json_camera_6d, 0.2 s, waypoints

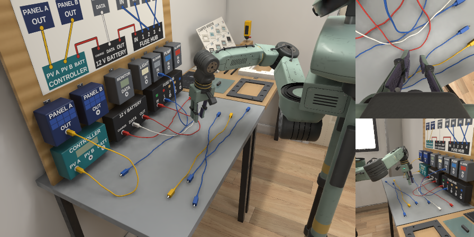R 83 -15 1102, -6 73 68, 88 -28 38, 24. Base. Camera 648, -6 -86 -51
{"arm": {"position": [0.083, -0.015, 1.102], "rotation": [-0.463, -0.626, 0.628, 0.884, -0.276, 0.377], "gripper": 0.024}, "base": [0.000, 0.000, 0.000]}

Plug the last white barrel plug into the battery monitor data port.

{"arm": {"position": [0.121, -0.045, 1.152], "rotation": [-0.307, -0.659, 0.687, 0.952, -0.206, 0.227], "gripper": 0.024}, "base": [0.000, 0.000, 0.000]}
